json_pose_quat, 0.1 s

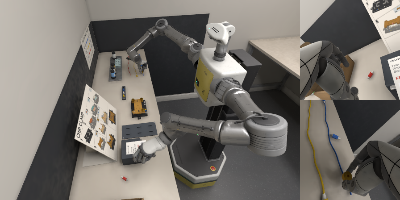R 471 -536 31, 0 0 -100, -67 -74 0, 8, tips 16 33 134, 17 67 135, 7 48 74, -11 44 66. L 565 418 143, 32 11 -94, -89 -32 -34, 34, tips 14 -16 125, 16 -86 127, 7 -47 80, -11 -43 71. Base. Camera 571 818 891, -9 -73 -67, -99 14 -2
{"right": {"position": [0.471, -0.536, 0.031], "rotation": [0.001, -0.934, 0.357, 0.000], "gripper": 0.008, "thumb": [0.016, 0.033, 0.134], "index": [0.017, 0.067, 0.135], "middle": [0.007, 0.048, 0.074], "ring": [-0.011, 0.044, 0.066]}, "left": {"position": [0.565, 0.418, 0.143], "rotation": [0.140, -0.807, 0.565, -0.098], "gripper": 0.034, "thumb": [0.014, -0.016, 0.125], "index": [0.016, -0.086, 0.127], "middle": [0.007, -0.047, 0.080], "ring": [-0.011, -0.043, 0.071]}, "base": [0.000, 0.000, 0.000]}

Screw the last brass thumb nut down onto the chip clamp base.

{"right": {"position": [0.477, -0.511, 0.063], "rotation": [0.004, -0.958, 0.287, -0.021], "gripper": 0.000, "thumb": [0.018, 0.050, 0.129], "index": [0.019, 0.052, 0.130], "middle": [0.007, 0.048, 0.071], "ring": [-0.011, 0.045, 0.063]}, "left": {"rotation": [0.139, -0.807, 0.565, -0.098], "thumb": [0.013, -0.015, 0.125], "index": [0.016, -0.085, 0.126], "ring": [-0.011, -0.043, 0.070]}}
